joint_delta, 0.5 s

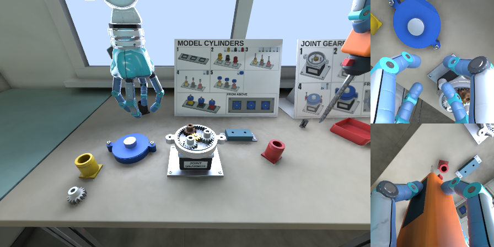R joints 84 70 -63 121 105 -95 71, 374 -243 1164, 0 0 -100, 100 0 0, 35, tips 0 -24 122, 23 0 122, 0 24 122, -25 0 122. L joints 81 37 -81 92 -93 81 71, 460 106 1000, -1 1 -100, 100 0 -1, 42, tips 0 27 123, 28 0 124, 0 -28 123, -27 0 123. Torso joints 550. Base. Head 0 35. Camera 164 0 1161, 82 0 -58, 0 -100 0

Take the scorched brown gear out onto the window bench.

R501500501500501499501485t500527485i464500476m500464476r537500477 L539339502387498511553501t500500500i500500500m500500500r500500500 B500500500 E501500
